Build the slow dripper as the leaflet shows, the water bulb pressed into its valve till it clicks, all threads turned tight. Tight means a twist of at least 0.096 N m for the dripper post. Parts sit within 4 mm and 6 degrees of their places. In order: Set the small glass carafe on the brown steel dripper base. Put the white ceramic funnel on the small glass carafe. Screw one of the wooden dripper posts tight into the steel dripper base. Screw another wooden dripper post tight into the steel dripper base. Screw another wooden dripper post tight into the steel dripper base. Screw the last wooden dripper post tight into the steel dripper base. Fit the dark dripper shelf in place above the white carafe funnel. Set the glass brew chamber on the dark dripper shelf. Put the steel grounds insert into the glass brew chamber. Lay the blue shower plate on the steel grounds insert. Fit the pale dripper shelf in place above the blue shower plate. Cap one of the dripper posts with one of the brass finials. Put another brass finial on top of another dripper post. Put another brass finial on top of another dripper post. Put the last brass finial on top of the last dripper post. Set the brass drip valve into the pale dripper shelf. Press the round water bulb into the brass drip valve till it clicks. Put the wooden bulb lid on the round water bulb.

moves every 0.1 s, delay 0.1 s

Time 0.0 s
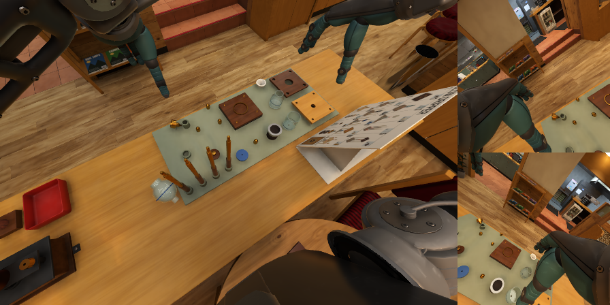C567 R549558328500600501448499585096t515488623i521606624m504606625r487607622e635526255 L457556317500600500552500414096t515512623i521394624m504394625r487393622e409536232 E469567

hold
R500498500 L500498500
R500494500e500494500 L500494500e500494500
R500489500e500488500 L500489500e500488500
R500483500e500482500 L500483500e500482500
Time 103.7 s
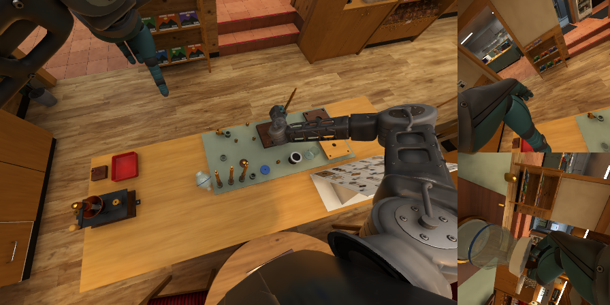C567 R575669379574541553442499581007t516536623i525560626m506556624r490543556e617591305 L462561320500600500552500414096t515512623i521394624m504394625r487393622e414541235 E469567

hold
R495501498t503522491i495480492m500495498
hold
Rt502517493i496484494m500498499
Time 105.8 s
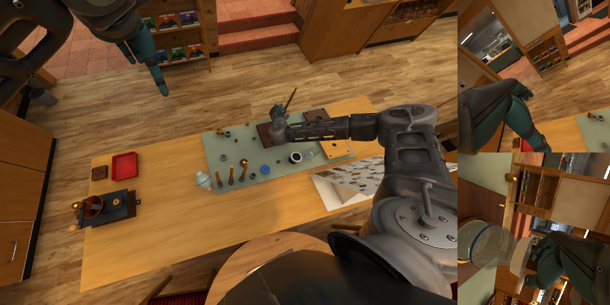C567 R575670379574541553442499581030t515524624i524570625m506569625r490540566e617591305 L462561320500600500552500414096t515512623i521394624m504394625r487393622e414541235 E469567

R497500495500485500500
R500500496500483500500
R501500497500481500500
R501500497500481500500
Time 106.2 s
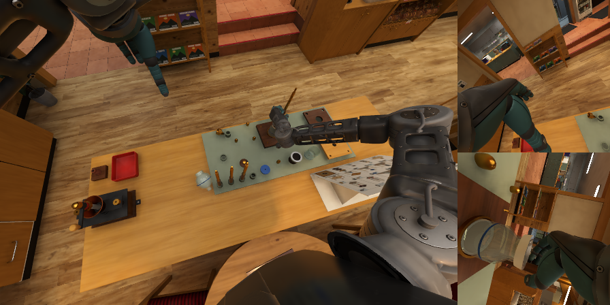C567 R573669378562541567427499568030t515524624i524570625m506569625r490540566e623588302 L462561320500600500552500414096t515512623i521394624m504394625r487393622e414541235 E469567

R501500497499481500500
R501500497499481500500
R501500498500484500500
R501500498500489500500
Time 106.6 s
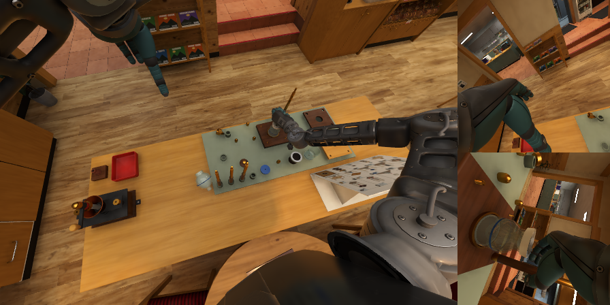C567 R572669377541542581411500545030t515524624i524570625m506569625r490540566e630583296 L462561320500600500552500414096t515512623i521394624m504394625r487393622e414541235 E469567

R500500499500494500500
hold
hold
hold
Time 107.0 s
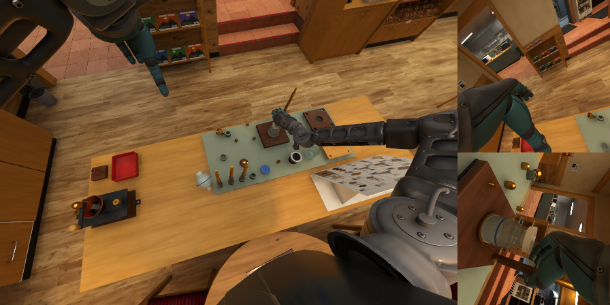C567 R572669377532541585407500536030t515524624i524570625m506569625r490540566e632582294 L462561320500600500552500414096t515512623i521394624m504394625r487393622e414541235 E469567

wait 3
R503500502t500505500i500495500m500495500
R505500503
R504500503t500505500i500495500m500495500
Rt499504500i500495500m500495500
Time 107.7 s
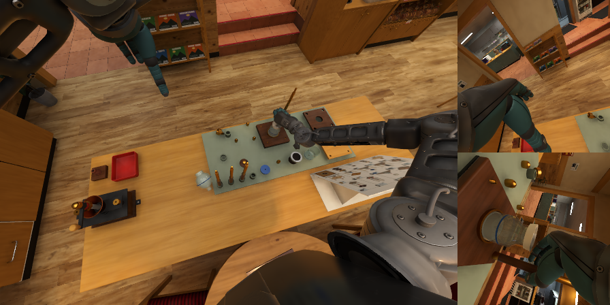C567 R573669377532541585407500536022t516528624i524565625m506565625r490540566e632582294 L462561320500600500552500414096t515512623i521394624m504394625r487393622e414541235 E469567

Rt499504500i500495500m500495500
Rt500504500i500495500m500495500
Rt500500499i500499500
Rt501511497i499495498m500495498r500500499
Rt502522492i498490496m499491495r500500497
R501500500500501500500t503530488i497486495m499487493
